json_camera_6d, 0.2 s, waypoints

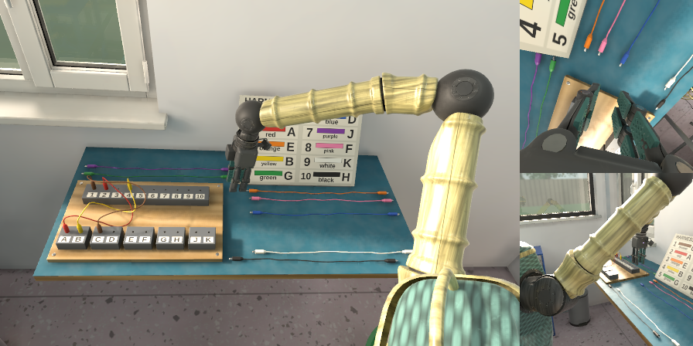R -68 25 1122, -21 74 64, 24 67 -70, 32. Base. Camera 931, 10 -72 -69
{"arm": {"position": [-0.068, 0.025, 1.122], "rotation": [0.950, -0.005, 0.314, 0.235, 0.673, -0.701], "gripper": 0.032}, "base": [0.000, 0.000, 0.000]}

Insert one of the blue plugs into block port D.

{"arm": {"position": [-0.026, 0.059, 1.148], "rotation": [0.976, 0.026, 0.216, 0.139, 0.687, -0.714], "gripper": 0.032}, "base": [0.000, 0.000, 0.000]}
